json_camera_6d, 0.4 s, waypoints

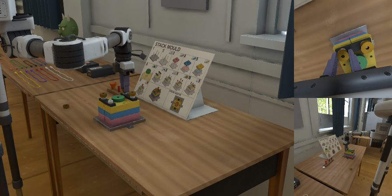R -95 -43 1436, 2 94 33, 46 28 -84, 28. Base. Camera 564, -2 -94 -33
{"arm": {"position": [-0.095, -0.043, 1.436], "rotation": [0.890, -0.170, 0.424, 0.456, 0.283, -0.844], "gripper": 0.028}, "base": [0.000, 0.000, 0.000]}

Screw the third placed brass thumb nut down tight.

{"arm": {"position": [-0.094, -0.043, 1.435], "rotation": [0.912, 0.119, -0.392, -0.409, 0.307, -0.859], "gripper": 0.000}, "base": [0.000, 0.000, 0.000]}
